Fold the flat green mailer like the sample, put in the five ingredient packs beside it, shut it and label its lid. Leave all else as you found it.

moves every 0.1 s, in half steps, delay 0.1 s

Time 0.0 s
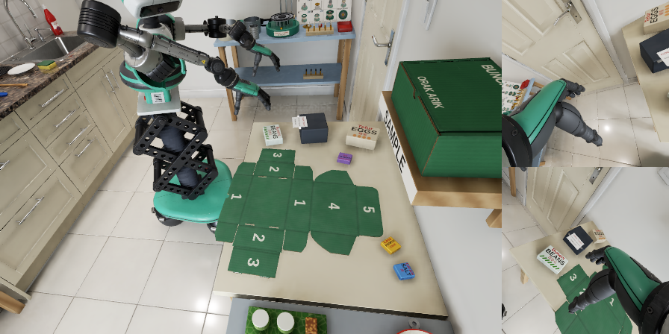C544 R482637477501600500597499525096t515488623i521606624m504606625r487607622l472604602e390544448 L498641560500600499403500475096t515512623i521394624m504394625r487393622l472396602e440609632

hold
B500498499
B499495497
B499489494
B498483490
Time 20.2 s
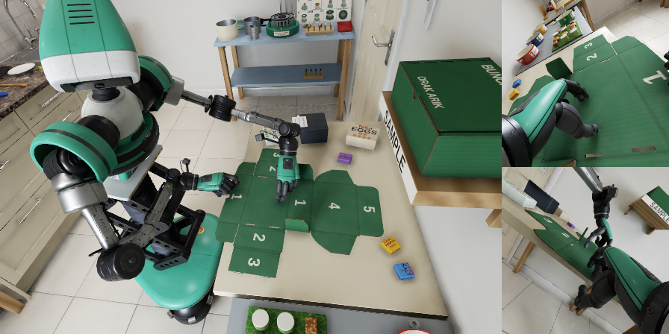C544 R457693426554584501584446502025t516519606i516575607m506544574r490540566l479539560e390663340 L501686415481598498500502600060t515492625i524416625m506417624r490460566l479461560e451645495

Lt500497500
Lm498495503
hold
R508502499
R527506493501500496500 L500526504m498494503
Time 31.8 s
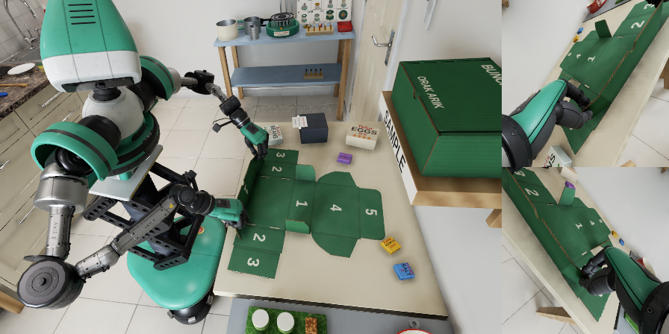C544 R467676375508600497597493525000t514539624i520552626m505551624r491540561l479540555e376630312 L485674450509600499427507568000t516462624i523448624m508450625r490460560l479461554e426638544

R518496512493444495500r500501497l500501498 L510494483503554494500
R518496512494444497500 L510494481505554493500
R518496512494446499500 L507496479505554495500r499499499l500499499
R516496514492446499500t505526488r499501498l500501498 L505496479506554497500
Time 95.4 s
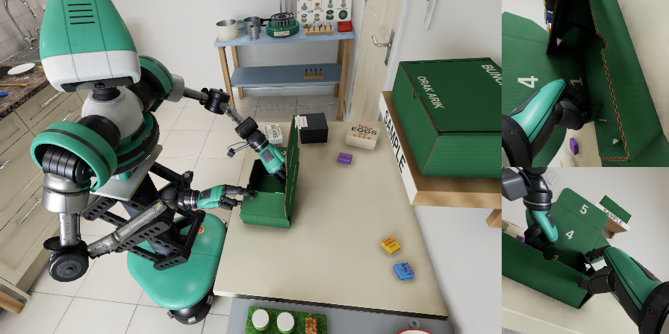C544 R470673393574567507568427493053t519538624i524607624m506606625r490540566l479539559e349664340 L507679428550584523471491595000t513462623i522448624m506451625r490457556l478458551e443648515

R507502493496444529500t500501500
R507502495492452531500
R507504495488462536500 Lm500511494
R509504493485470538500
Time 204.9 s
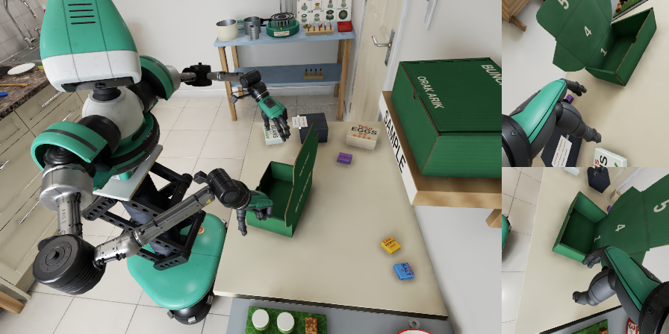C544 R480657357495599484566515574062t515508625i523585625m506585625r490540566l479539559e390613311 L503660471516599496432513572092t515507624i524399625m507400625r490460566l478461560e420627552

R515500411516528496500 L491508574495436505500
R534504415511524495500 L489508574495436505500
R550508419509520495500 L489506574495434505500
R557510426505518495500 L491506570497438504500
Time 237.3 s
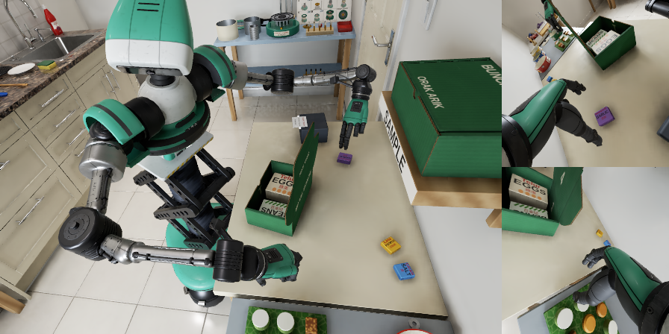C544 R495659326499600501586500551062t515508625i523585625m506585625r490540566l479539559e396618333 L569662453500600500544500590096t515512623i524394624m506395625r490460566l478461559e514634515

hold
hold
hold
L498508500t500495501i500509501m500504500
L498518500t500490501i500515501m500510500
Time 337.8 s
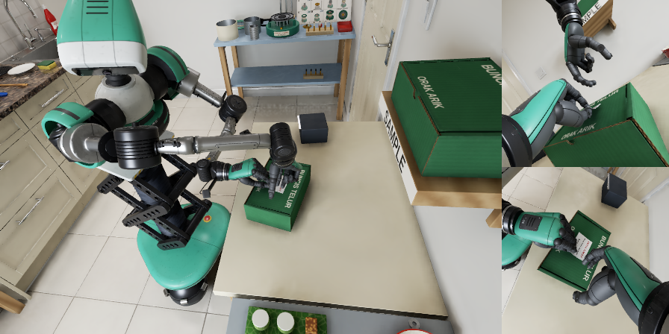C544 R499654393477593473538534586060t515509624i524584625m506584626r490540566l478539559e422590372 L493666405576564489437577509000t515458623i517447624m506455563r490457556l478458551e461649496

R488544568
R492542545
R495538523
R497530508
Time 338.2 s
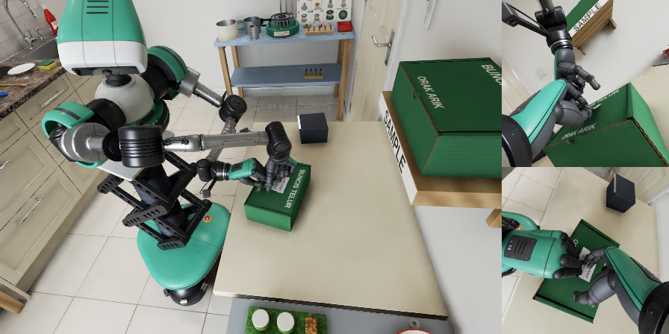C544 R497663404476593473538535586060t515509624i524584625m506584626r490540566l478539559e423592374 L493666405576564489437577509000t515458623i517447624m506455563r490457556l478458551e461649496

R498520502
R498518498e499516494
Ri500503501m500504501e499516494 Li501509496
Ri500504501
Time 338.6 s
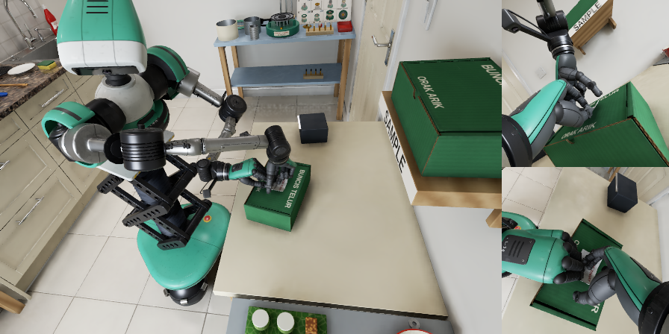C544 R497665405477594474539533586056t515509624i524581625m506580624r490540566l478539559e423594373 L493667406576564489436577509000t516459623i517448624m506455563r490457556l478458551e461648496

Ri500506501m501507502
Ri500506500m501508502
Ri500507500m501509502
hold
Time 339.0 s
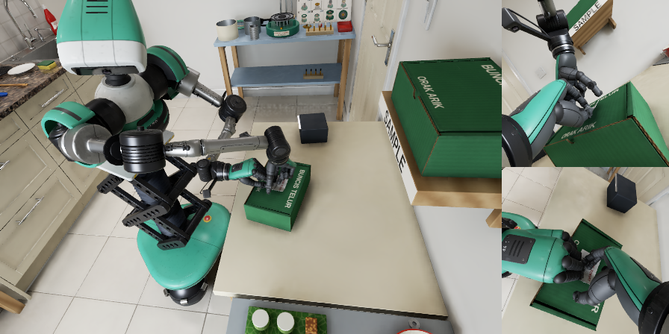C544 R497665405477594474539533586057t515509624i524581625m506581624r490540566l478539559e423594372 L493667405576564489436577509000t516458623i517448624m506455563r490457556l478458551e461649496

Ri500507500m501510502 Lt503490497i501507498
Ri500508500 L500494496t501497499i500502499
Rm500511502 Lt500501500i500499500
Ri500508500m500511502 L502494498t500501500
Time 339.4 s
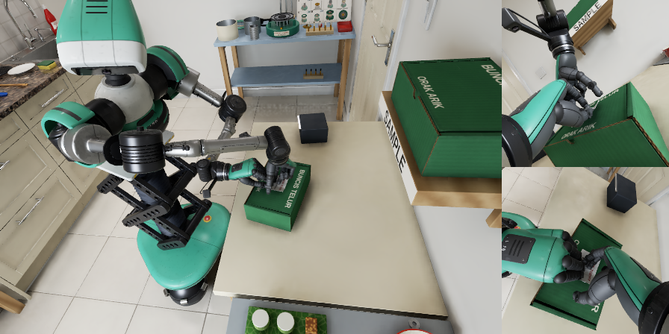C544 R497664405478594474539533586058t515509624i524582626m506582624r490540566l478539559e423594372 L493666405576564489437577509000t515460624i517447624m506455563r490457556l478458551e461648496

Rm500512503 L502494498t501501499i500498500
Ri500508500 Lt501501499i499497500
Rm500512503 L502496500t501502499i499496500
Ri500508499m500513502 L504496500t502501499
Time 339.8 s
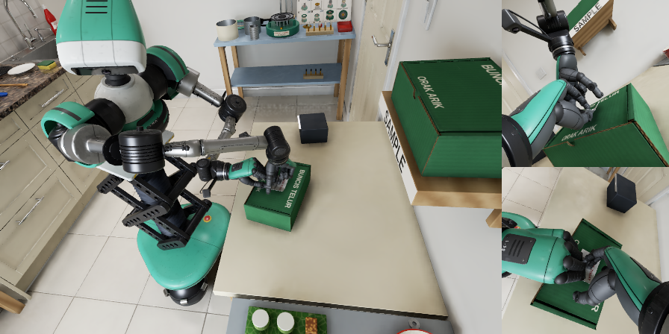C544 R497664404478594474539533586059t515509624i524584626m506582625r490540566l478539559e423594372 L493666405576564489437577509000t515465624i516445624m506455563r490457556l478458551e461648496

hold
Rm501514502 L500498500t503498499
Ri500505500 L496498500t502497499
Rm500515502 L486498502
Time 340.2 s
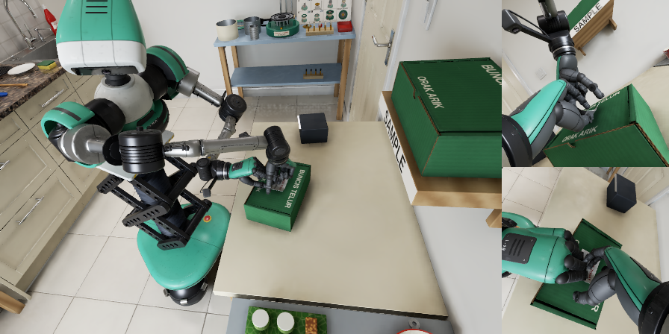C544 R497664404478594474539533586060t515509624i524586625m507582625r490540566l478539559e423594372 L493665405576564489437577509003t516467624i516443624m506455563r490457556l478458551e461648496

Ri500504500 L474498501t502496499
Rm500516502 L466494502t503494499
Ri500504500m500517502 L460486503t502494499
Ri500503500m499517502 L464470504500502502500
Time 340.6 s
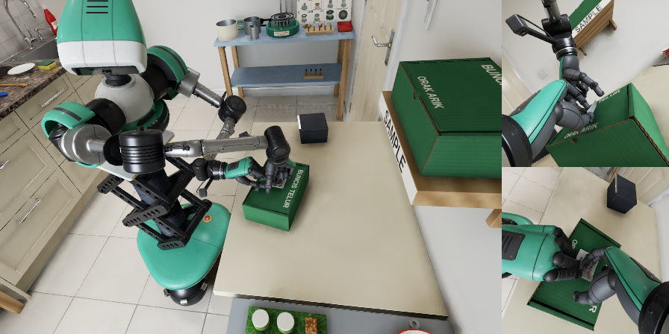C544 R497664405477594475539533586060t515509624i524586625m508582625r490540566l478539559e423594372 L489665406576564489437577509002t517466624i516443624m506455563r490457556l478458551e460649496

Rm498518502 L471456514502504504500t501494498
R501516496 L501456540503510510500e511496557
Ri499503500 L531462569504518518500t501488496
Ri499502500m497517501 L554470590507520521500t500488496
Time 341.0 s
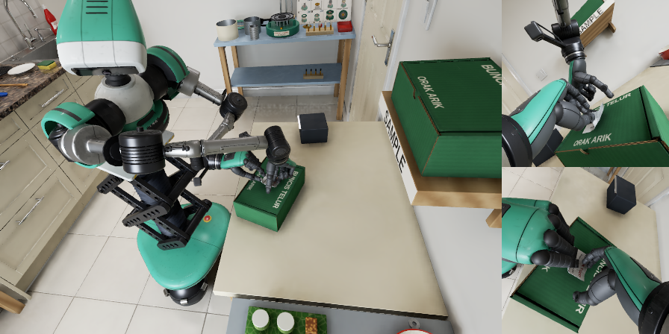C544 R497664405478594475539532586062t515509624i524587625m507585625r490540566l478539559e423594372 L487659412572568486434574514001t518465624i516443624m506455563r490457556l478458551e461649502

Ri499500500 L567482596509522523500e510444646
Ri500498500 L571484596509522523500t499497499e498428647
L571482596509522523500t498498499e483418641
Ri500498500m498515502 L569484596509522523500t498501500e468414631
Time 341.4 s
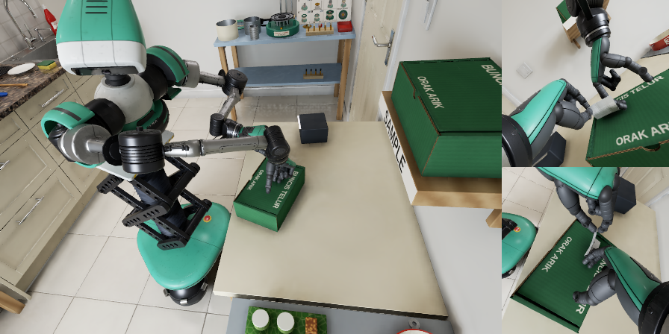C544 R497664405478594475539532586062t515509624i523586625m506585624r490540566l478539559e423594372 L502654435556581480426559532000t517458621i516443624m506455563r490457556l478458551e462634539

Ri500498500 L566486594509522523500t499502501
L563486587507522521500t499503501
L556488576504518520500t499503502
L541490553504512514500t499503501
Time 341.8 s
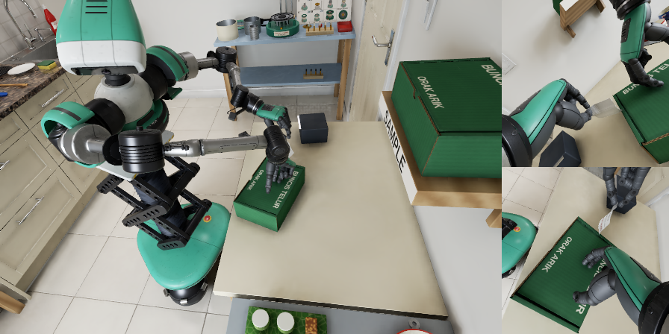C544 R497664405478594475539532586061t515509624i523584625m506585624r490540566l478539559e423594372 L514651453540589477424546547000t516461623i516443624m506455563r490457556l478458551e453618558

Rm498515503 L524496529503508508500t500503501
L511500511
L506502501500500502500
Rm499516503 L504502498t500501500
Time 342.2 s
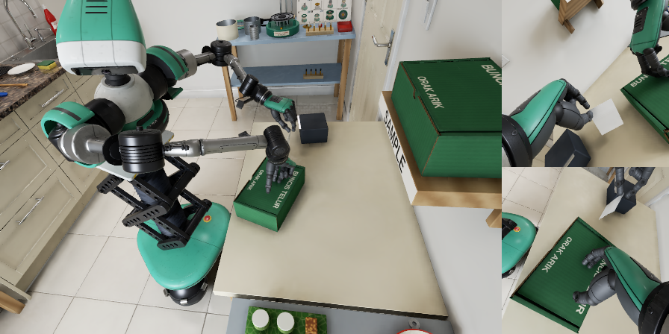C544 R497664405478594475539532586061t515509624i523584625m506584625r490540566l478539559e423594372 L516650457536590477425543550000t516464624i516443624m506455563r490457556l478458551e451615561

hold
hold
Rm499516502 Lt501501500
L504504498t501500500
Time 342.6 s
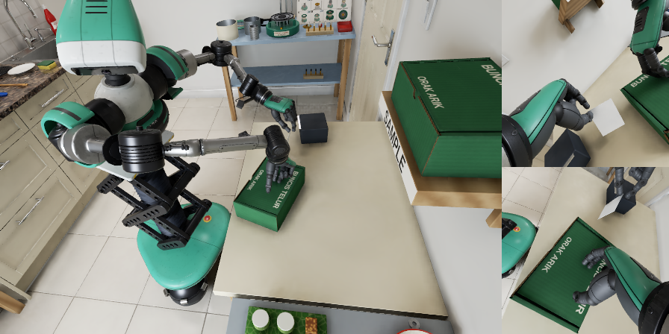C544 R497664405478594475539532586061t515509624i523584625m506584626r490540566l478539559e423594372 L517650457536590477424543550001t516465624i516443624m506455563r490457556l478458551e451615561

L505504495
L506504497
hold
hold
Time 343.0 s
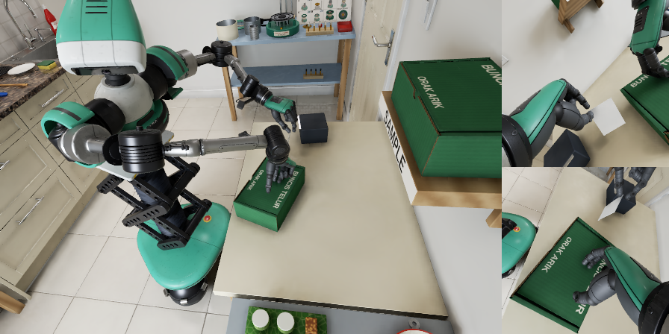C544 R497664405478594475539532586061t515509624i523584625m506584626r490540566l478539559e423594372 L517650457536590477424543550001t516465624i516443624m506455563r490457556l478458551e451616561

hold
R499496494 L493486475493504493500t499507501i499494501m500502503r500501504l500501503
R497476490m499517501 L484470452484506484500t499512501i499489501m500501504
R490468481498502502500m500514500 L476468440479506480500t499514501m500501508r500503504l500502506
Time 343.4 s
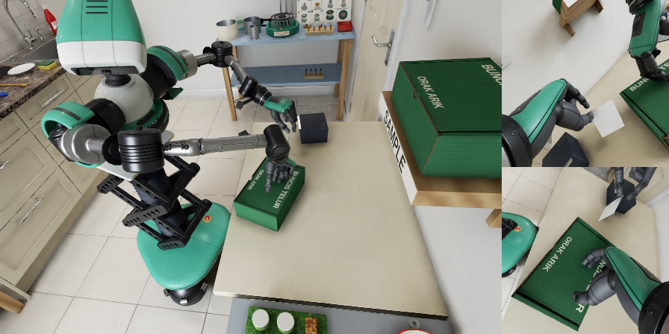C544 R497662404477594474539533586067t515509624i523584625m505597628r490540566l478539559e423592372 L515647452540587471428549549009t516471624i515437625m506456566r490458559l478459553e452617560

R480468470498504500500m501497499 L474472441479508480500t499511500i500494500r500501505
R470476457498506500500m501487499 L472484439479508478500m500499504r500501505l500500503
R466484452500506502500m501486499 L472496437479508476500i500499500m500500502r500500504l501500502e515538472
R465488448500506502500m500491499 L472508435477508477500t500501500m500500502
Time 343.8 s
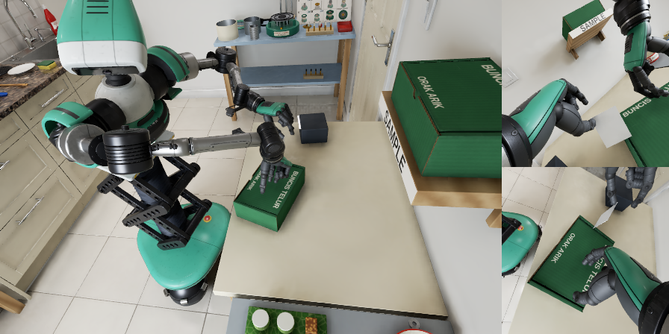C544 R491657396476594474542534584063t515509624i523584625m506588626r490540566l478539559e417587364 L510643438551574456440567544022t515481624i515431625m506456572r490460565l478460558e455624555

R465488448500506500500 L473512433477510477500t500499500
R465486448500506500500 L471514433477510477500t500498500m500500502r500500501l500500501
R468486452500504502500 L472514435477508477500t500497500
R480492470500502502500 L472514441479508478500t500496500
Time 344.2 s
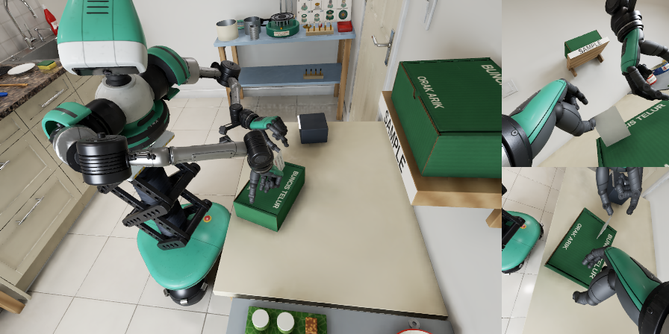C544 R485654386475594475545534583061t515509624i523584625m506585626r490540566l478539559e410585357 L505645425557559443453581536021t515480624i515431625m507457574r490460566l479461559e456634548

L477512446481508480500e495552456
L485508464488504485500t500497500
R500500502 L492504481493502493500t500498500
L495502493
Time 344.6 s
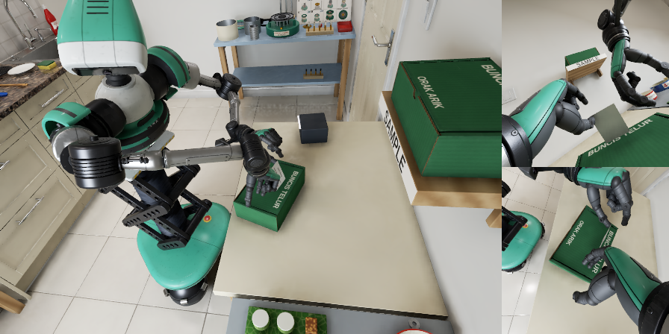C544 R483654384474593475545534582061t515509624i523584625m506585626r490540566l478539559e408585355 L501647415561545435464589528017t515476624i515431625m507457574r490460566l478461559e455645539

Lt500499500
L500500500
hold
hold
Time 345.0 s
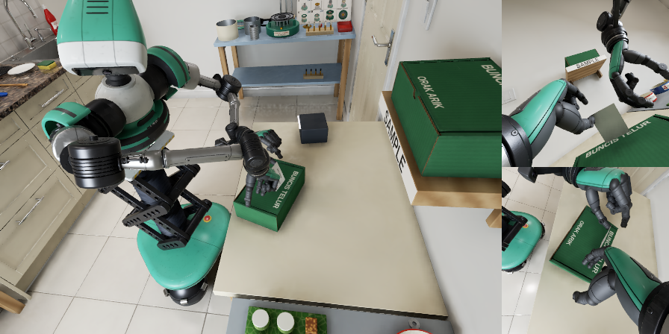C544 R483654384474593475545534582061t515509624i523584625m506585626r490540566l478539559e408584355 L501647415561544434465590527016t515475624i515431625m507457574r490460566l478461559e454646538

hold
L498498502
L498496502
hold
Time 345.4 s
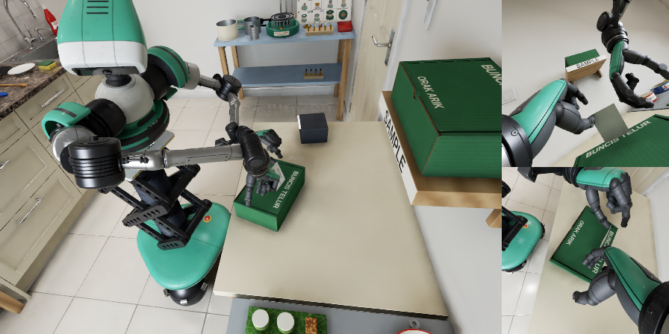C544 R483654384474593475545534582061t515509624i523584625m506585626r490540566l478539559e408585355 L501646415561544434465590527016t515475624i515431625m507457574r490460566l478461559e454646539

hold
Lt499501500
hold
L496504502
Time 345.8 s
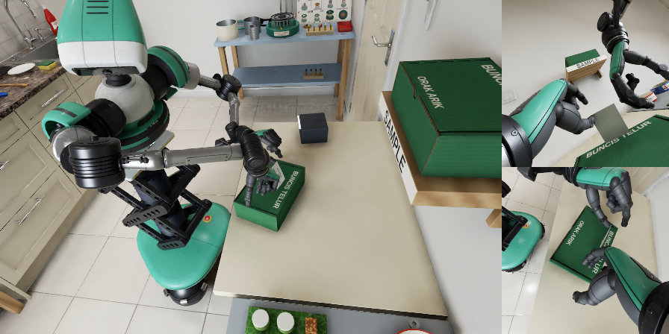C544 R483654384474593475545534582061t515509624i523584625m506585626r490540566l478539559e408585355 L501646415561544434465590527017t515476624i515431625m507457574r490460566l478461559e454646539

L490514503
L484522504
L481524506
L479522509t501500500
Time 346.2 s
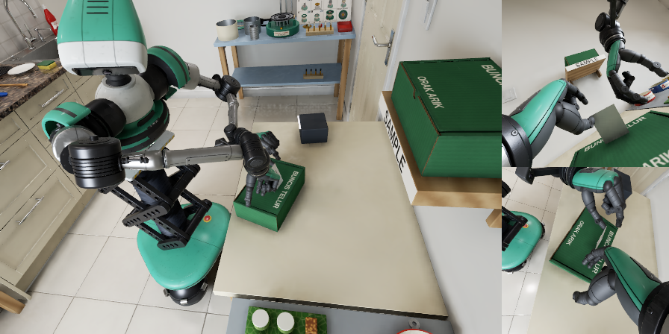C544 R483654384474593475545534582061t515509624i523584625m506585626r490540566l478539559e408585355 L499650416561544434465590527017t514476624i515431625m507457574r490460566l478461559e453647539

L479524511500500502500
L481524510502500504500
L483524508503500506500
L485524508503500508500
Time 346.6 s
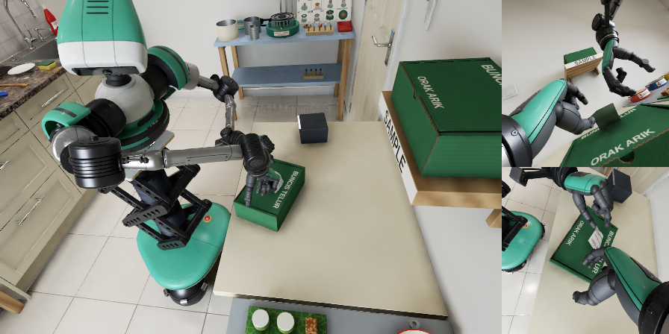C544 R483654384474593475545534582061t515509624i523584625m506585626r490540566l478539559e408585355 L495655418560546435463589528017t515476624i515431625m507457574r490460566l478461559e450649541

L489524505505500509500
L493520505505500509500
L494512503505500505500
L498506500
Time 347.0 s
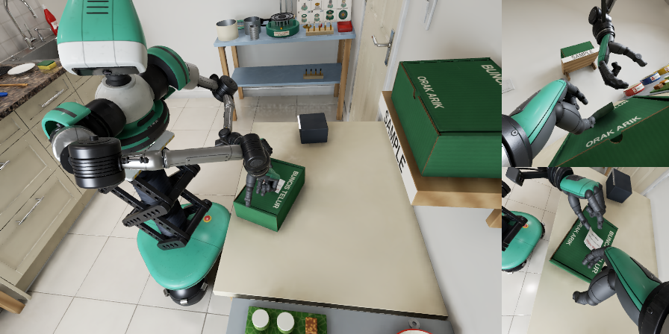C544 R483654384474593475545534582061t515509624i523584625m506585626r490540566l478539559e408585355 L492660419557552436457585531017t515476624i515431625m507457574r490460566l478461559e449649543

L500502500
hold
hold
hold
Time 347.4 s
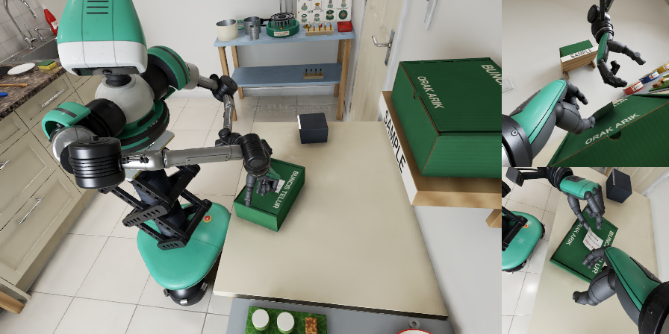C544 R483654384474593475545534582061t515509624i523584625m506585626r490540566l478539559e408585355 L492660419557552437457585531017t515476624i515431625m507457574r490460566l478461559e449649543

R519504520
R535510540
R543512551
R545512551
